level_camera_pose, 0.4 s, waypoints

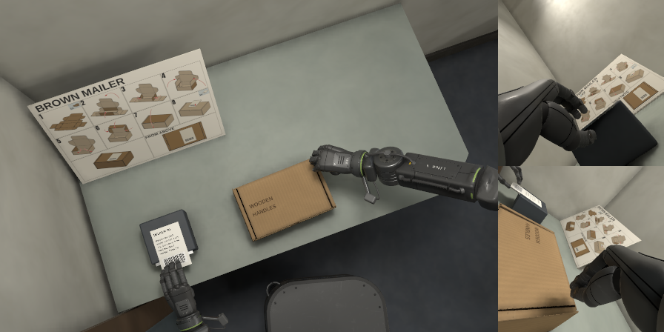R 179 1219 226, -33 94 7, -92 -34 21, 0, tips 12 33 104, 18 40 105, 3 41 105, -11 43 102, -23 44 92. L -171 1261 -26, -29 50 81, 17 86 -47, 26, tips 12 -20 104, 17 -59 105, 3 -59 105, -10 -59 102, -23 -61 91. Base. Camera 2092, 1 98 19, 100 -1 0
R545805307467594507408466521000t500500500i500500500m500500500r500500500l500500500 L457815244471550581517586453026t500500500i500500500m500500500r500500500l500500500 B500500500

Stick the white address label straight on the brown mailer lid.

R545805306t501505499i500500499m500500499r500501500l500501500 L456815246471551581517586452025t500499500i500501500m500502500r500501500l500501500
